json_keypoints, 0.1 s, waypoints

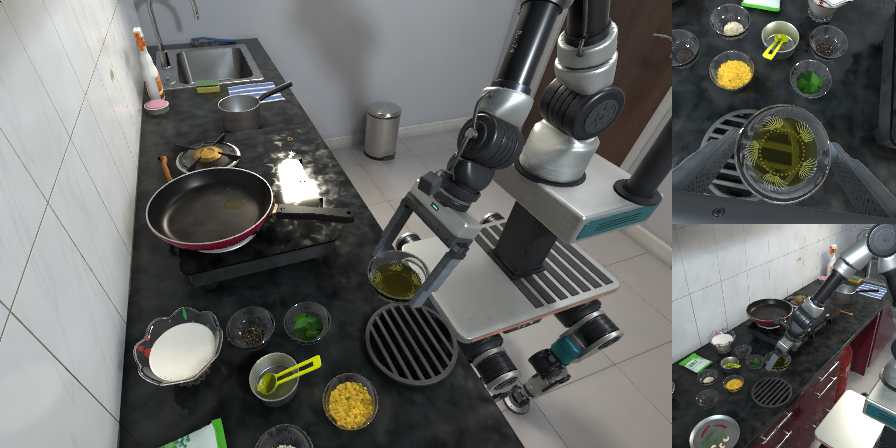R 489 151 148, 44 4 -90, 10 -100 1, 114. Camera 753 521 664, -26 -69 -67, -94 34 2
{"arm": {"points": [436.1, 146.8, 255.6, 482.4, 218.1, 147.5, 495.6, 84.3, 148.5]}}

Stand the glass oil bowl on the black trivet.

{"arm": {"points": [431.1, 168.6, 229.1, 479.2, 236.4, 121.3, 488.9, 108.1, 121.6]}}
